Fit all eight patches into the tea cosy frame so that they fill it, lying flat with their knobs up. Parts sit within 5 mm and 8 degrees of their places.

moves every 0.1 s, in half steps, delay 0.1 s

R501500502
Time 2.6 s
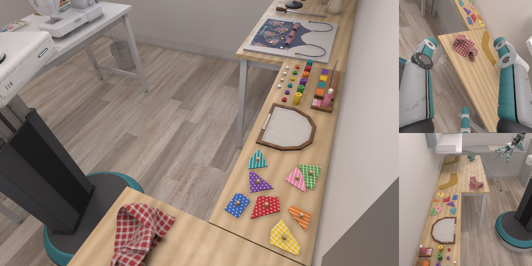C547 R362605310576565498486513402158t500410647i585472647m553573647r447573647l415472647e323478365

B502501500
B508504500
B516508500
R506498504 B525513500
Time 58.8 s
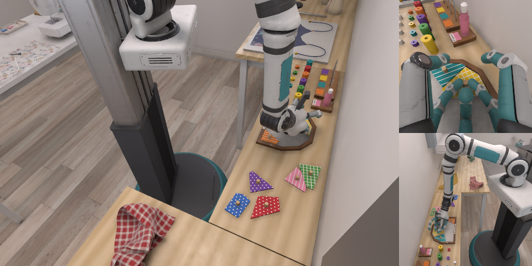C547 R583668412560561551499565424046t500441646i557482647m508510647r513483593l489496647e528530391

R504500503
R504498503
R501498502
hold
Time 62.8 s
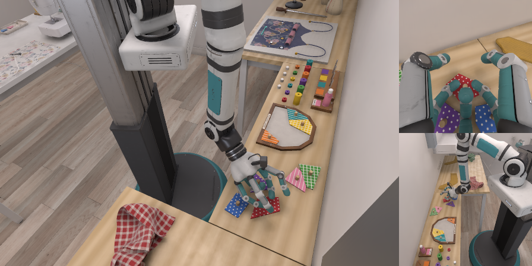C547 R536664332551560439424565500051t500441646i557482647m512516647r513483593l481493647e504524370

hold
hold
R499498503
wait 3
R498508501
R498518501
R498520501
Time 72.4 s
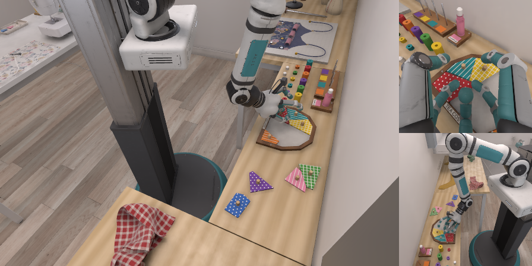C547 R570663419577561520467564431051t500441646i557482647m512516646r513483593l481493647e532524403

R509500376501528497500
R510500374499530498500
R512498375499530498500
R512498377499530498500
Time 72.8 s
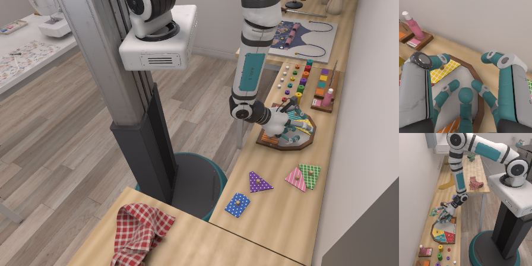C547 R572663391581559503454565440051t500441646i557482647m512516646r513483593l481493647e524524389

R511498380499530498500
R510500387499528498500
R508500410499522498500
R506500436499516498500
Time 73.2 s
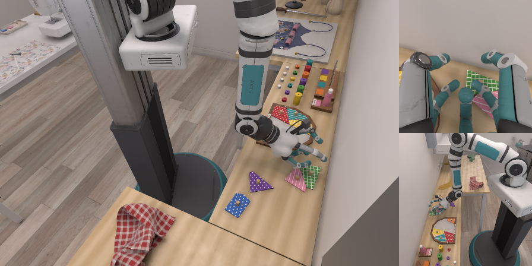C547 R575663365580558486444566451051t500441646i557482647m512516646r513483593l481493647e518525381

R502500465497510499500
R501500488
R499500498500502500500
hold
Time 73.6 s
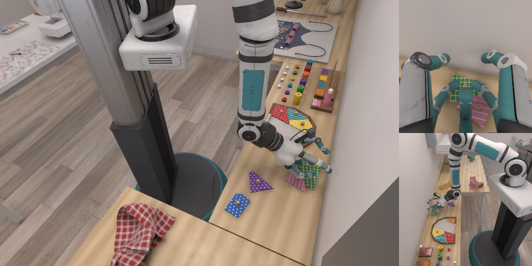C547 R576663358580557481441566454051t500441646i557482647m512516646r513483593l481493647e517527379

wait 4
R499498503
hold
R499498503
hold
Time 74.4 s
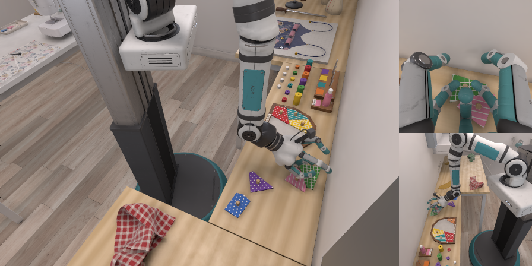C547 R576664358579558481441566454051t500441646i557482647m512516646r513483593l481493647e517527379

hold
R498506501
R498516501
R500522500
R498520501
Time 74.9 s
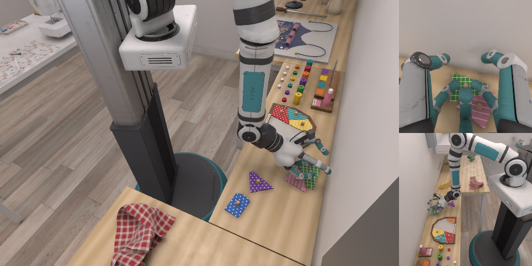C547 R576666358579558481441566454051t500441646i557482647m512516646r513483593l481493647e517529379

R498516501
R498510501
hold
hold
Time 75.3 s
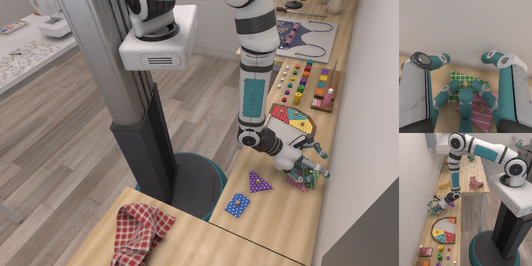C547 R576669358580557481441566454051t500441646i557482647m512516646r513483593l481493647e518532378

hold
Rm496495500l506502500
hold
hold
Rm497496499l505502499
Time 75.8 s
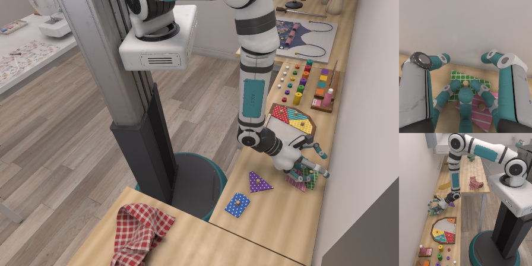C547 R576670358579558481441566454049t500441646i557482647m510514647r513483593l484494647e518533378

Rm498498500l503501500
hold
Rm498498500l503501499
Rm497497499l504502499
Rm496496498l504503498
Rm495495498l505504497
Rm495495497
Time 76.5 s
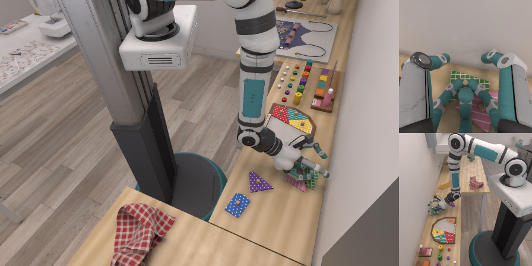C547 R576670358579558481441566454046t500441646i557482647m508510647r513483593l488496647e518533378

Rm494495496l506504496
hold
R498490501
R498480501
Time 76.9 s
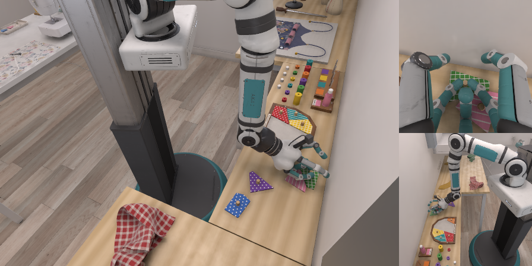C547 R576670358579558481441566454045t500441646i557482647m507510647r513483593l488496647e518533378

R493472504500498500500
R485466505499494498500
R461468511499486498500
R435474518500476500500
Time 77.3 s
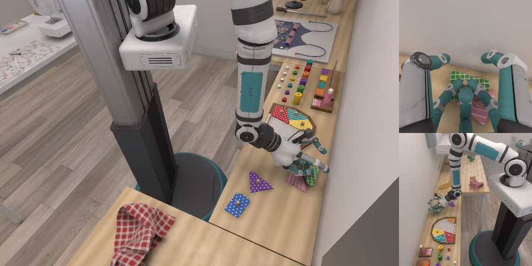C547 R574663359580557483443566452045t500441646i557482647m507510647r513483593l488496647e516527378

R409486524500464500500
R396496526500458500500
R405510526500462500500
R424520523502470499500
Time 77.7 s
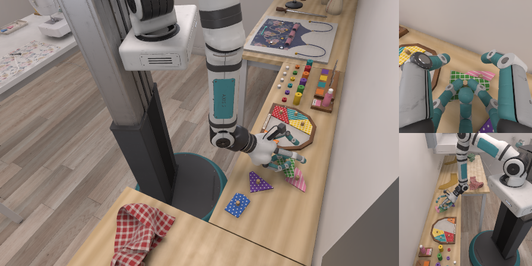C547 R554661365582557504457566438045t500441646i557482647m507510647r513483593l488496647e502524369

R454530515502480499500
R479532506
R491526505501496502500
R497518504
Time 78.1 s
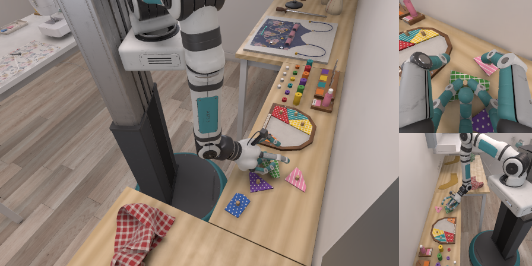C547 R545668368581557514465567434045t500441646i557482647m507510647r513483593l488496647e493530362

R498508501
R498502501
hold
hold
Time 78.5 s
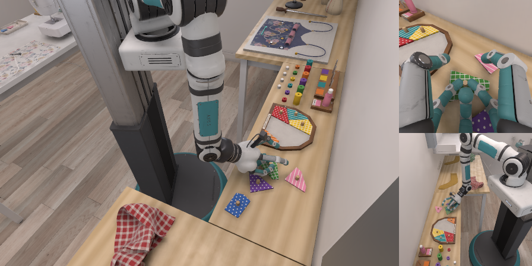C547 R545670368581557515465566434045t500441646i557482647m507510647r513483593l488496647e493532361

Rm503505500l494498500
hold
Rm504505500
Rm504505500l494498500
Rl497499500
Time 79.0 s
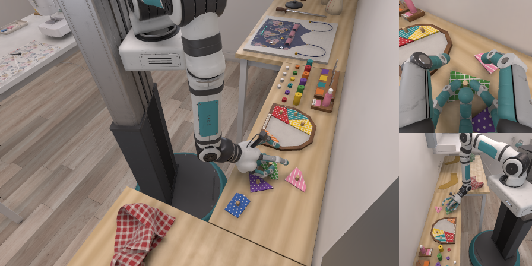C547 R545670368581557515465566434049t500441646i557482647m510514647r513483593l483494647e493532361

Rm501502500
hold
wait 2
R499492503
R499482503
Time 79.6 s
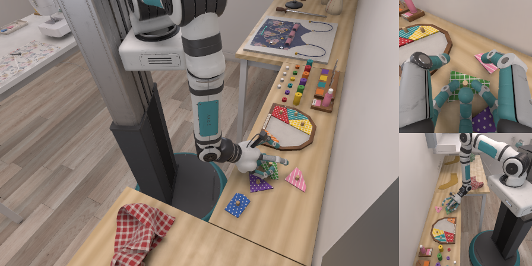C547 R545670368581557515465566434051t500441646i557482647m512517647r513483593l481493647e493532361

R499474503500504500500
R499470503500508500500
R500474504498518501500
R500480504498530501500
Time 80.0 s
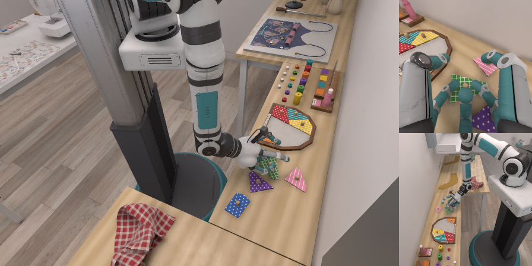C547 R545664368581558511462566436051t500441646i557482647m512517647r513483593l481493647e493527363

R499490507499542503500
R499496507500548504500
R499500507499544503500
R499502507499534503500
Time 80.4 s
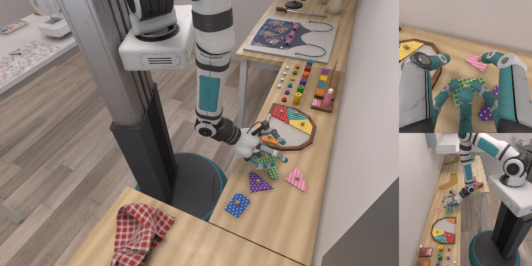C547 R546663368579560486442565451051t500441646i557482647m512517647r513483593l481493647e500524368

R500502504501520502500
R498502501500508500500
hold
R498498501
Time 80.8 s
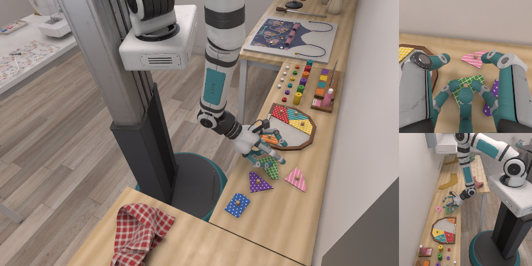C547 R545664368576560476435564459051t500441646i557482647m512517647r513483593l481493647e506525371

hold
hold
R500508500
R500518500
R498522501
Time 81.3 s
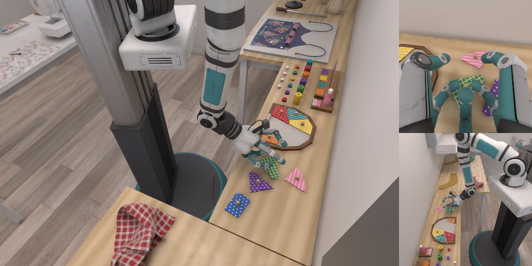C547 R546664368576560476436564459051t500441646i557482647m512517647r513483593l481493647e507526371

R498522501
R498518501
R498512501
hold
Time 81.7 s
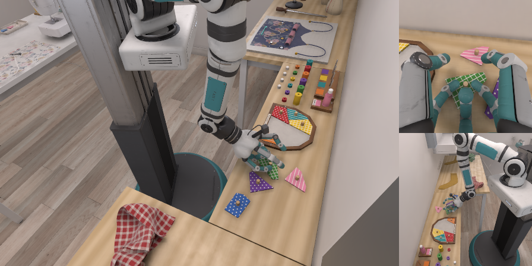C547 R546669368576560476436565459051t500441646i557482647m512517647r513483593l481493647e508531370

hold
hold
Rm497495500l506502500
hold
Rm497495500
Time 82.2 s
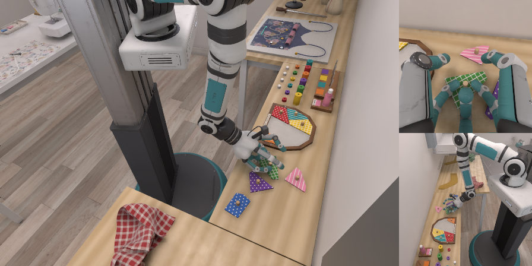C547 R546670368576560476436565459050t500441646i557482647m511515647r513483593l482494647e508532369

Rm497496499l505502499
hold
Rl502501500
Rm498498500l502501500
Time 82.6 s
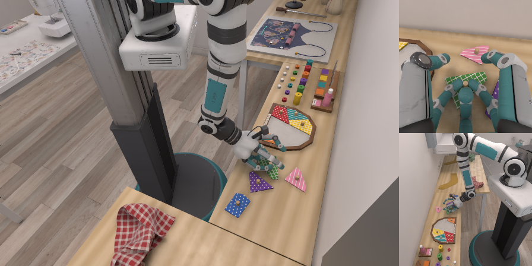C547 R546670368576560476436565459046t500441646i557482647m508511647r513483593l487496647e508532369

Rm497497499l503502499
Rm496496499l504502499
Rm495495498l505503498
hold
Rm495495496l506504496
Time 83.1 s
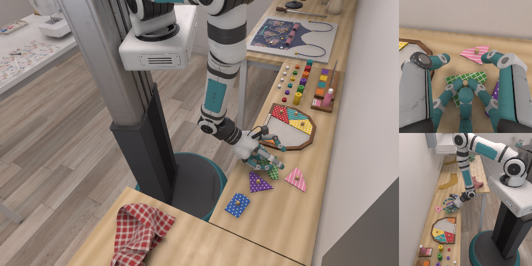C547 R546670368576560476436565459045t500441646i557482647m507510648r513483593l488496648e508532369

hold
R499490503
R499480503
R501470506500498500500
R505466513500492500500
